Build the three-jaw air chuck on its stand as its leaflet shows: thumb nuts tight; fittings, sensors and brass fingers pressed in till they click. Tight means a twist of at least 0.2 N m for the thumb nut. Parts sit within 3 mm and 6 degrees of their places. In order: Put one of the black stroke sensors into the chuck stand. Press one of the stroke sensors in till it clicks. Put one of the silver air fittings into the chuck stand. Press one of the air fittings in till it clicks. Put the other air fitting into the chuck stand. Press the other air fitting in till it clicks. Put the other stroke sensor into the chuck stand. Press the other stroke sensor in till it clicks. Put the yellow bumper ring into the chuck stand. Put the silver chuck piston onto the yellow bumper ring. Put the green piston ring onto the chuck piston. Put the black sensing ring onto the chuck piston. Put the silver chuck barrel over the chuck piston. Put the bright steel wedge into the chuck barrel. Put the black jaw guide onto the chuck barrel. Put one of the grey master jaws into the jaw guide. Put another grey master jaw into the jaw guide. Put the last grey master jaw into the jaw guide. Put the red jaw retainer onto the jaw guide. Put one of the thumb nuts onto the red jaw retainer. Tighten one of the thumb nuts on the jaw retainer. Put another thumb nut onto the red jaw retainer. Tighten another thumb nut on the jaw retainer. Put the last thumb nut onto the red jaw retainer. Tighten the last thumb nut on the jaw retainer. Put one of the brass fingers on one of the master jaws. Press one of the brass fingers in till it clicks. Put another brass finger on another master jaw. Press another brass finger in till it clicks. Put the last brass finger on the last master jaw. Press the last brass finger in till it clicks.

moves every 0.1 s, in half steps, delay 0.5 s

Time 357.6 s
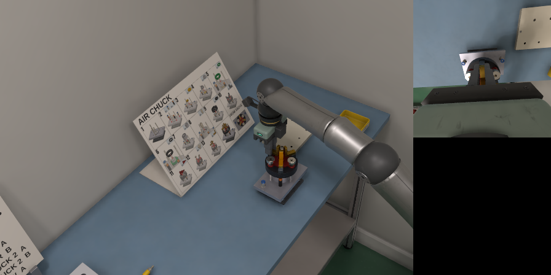C544 R521777517500600499563501578011e575717445

R500486500
R500486500
R501490498
R501492498
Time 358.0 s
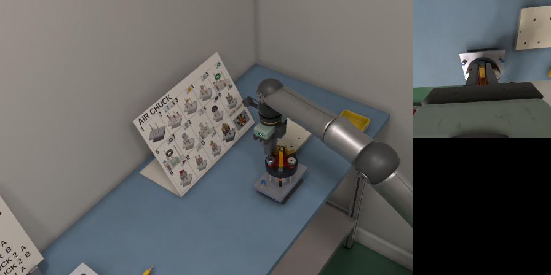C544 R521777517500600499563501578018e575717445

R501496498501498498500
hold
hold
R500500500500500500482
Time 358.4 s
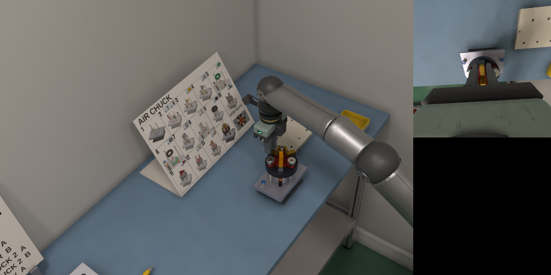C544 R521775517500600499563501578018e576717445

hold
hold
hold
hold
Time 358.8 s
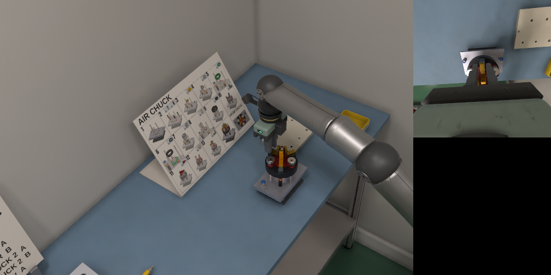C544 R521774516500600499562500579018e576717444

R500506500
R500512500
R500516500
R500516500
R500522500
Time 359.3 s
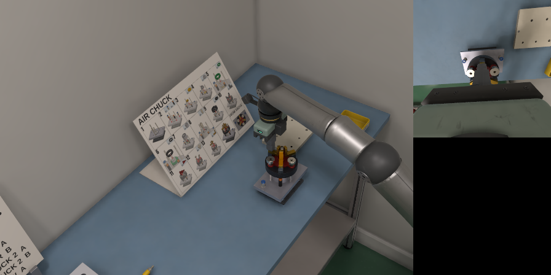C544 R521774516500600499562500579000e576717444

R500528500
hold
hold
R501518498
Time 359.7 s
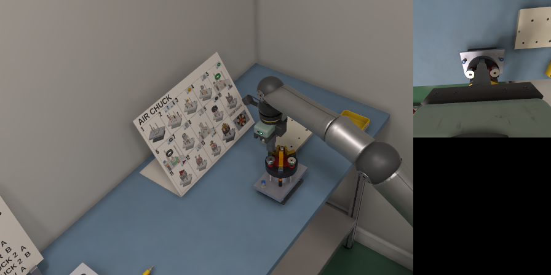C544 R521775516500600500562500579000e576716444

R501510498
R501500498
R501494498
R500492500
hold
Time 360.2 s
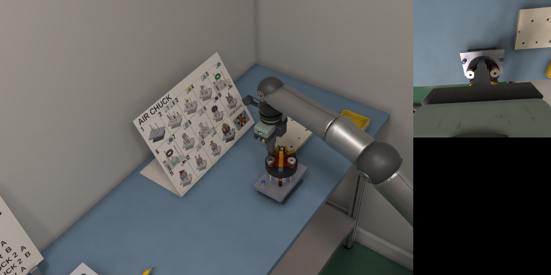C544 R521775516500600500562500579000e576716444

hold
hold
R500482500
R500458500
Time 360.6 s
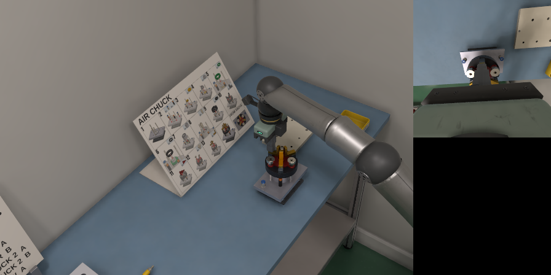C544 R522774516500600500562500579000e576716444

R503432499
R505414496
R522414480
R537424464500500500540
R545432455500500500540e533446447
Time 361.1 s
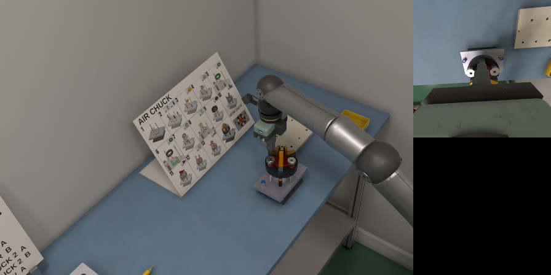C544 R521771516500600499562500579000e576716445

R545446455500500500540
R534462465500500500529
R523476479
R510492492
